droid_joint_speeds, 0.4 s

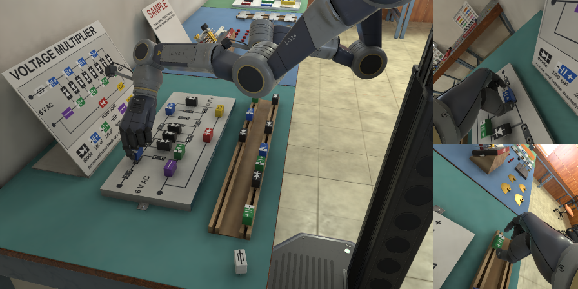R joints -7 -8 -5 106 -38 -104 95, 324 -271 65, 0 0 -100, 0 -100 0, 29, tips 16 16 124, 15 78 125, 7 44 74, -10 40 66, -21 39 60. L joints -25 49 9 31 -42 -94 112, 570 136 53, 0 2 -100, -1 -100 -2, 19, tips 15 -24 124, 15 -69 126, 7 -45 62, -10 -43 56, -22 -42 51. Torso joints 667. Base. Camera 199 811 583, 19 -80 -57, -97 -23 0

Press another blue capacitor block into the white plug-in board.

[0.00, 0.00, 0.00, 0.00, 0.00, 0.00, 0.00, 0.70, 0.000, 0.000, 0.000, 0.000, 0.000, 0.000, 0.000, 0.000, 0.000, 0.000, 0.000, 0.000, 0.000, 0.000, 0.000, 0.01, 0.01, 0.00, -0.10, 0.00, 0.07, 0.05, 0.96, 0.000, 0.000, 0.000, 0.000, 0.000, 0.000, 0.000, 0.000, 0.000, 0.000, 0.000, 0.000, 0.000, 0.000, 0.000, 0.000, 0.000, 0.000, 0.000]
